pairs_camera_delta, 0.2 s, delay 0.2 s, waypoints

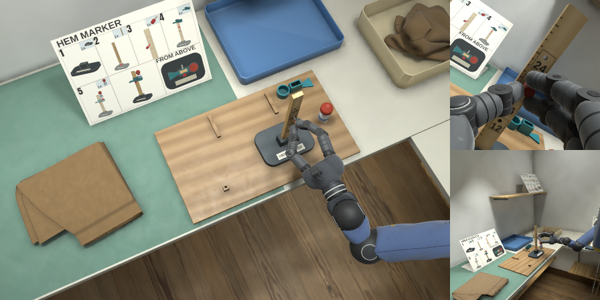R 200 -56 1359, -42 -84 35, 78 -53 -32, 0, tips 0 -12 177, 15 10 178, -15 8 178. Base. Camera 1441, 0 -38 -92

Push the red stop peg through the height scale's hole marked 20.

position x=-4 y=-8 z=+3 rotation rx=-0.2 ry=+0.0 rz=+0.0 grip=+1 thumb thumb_x=+0 thumb_y=+3 thumb_z=-1 index index_x=+0 index_y=-2 index_z=-1 middle middle_x=+0 middle_y=-3 middle_z=-1 | base forward=+0 left=+0 turn_left=+0.0
